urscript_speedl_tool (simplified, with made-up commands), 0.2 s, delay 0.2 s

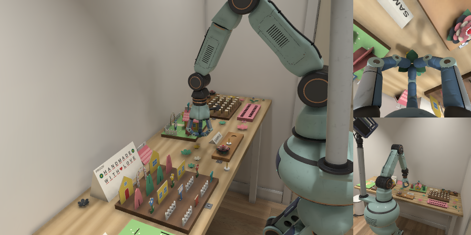R 76 550 1075, -1 100 0, -15 0 -99, 9, tips 0 -12 133, 11 6 133, -11 6 133. Base. Camera 616, -2 39 92, 100 5 0

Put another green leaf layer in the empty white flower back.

speedl(in_tool([0.169, 0.017, 0.001, 0.00, -0.04, -0.32]), a=5)
rq_move(255)
set_thumb([0.000, 0.000, 0.000])
set_index([0.000, 0.000, 0.000])
set_middle([0.000, 0.000, 0.000])
set_base([0.000, 0.000, 0.00])
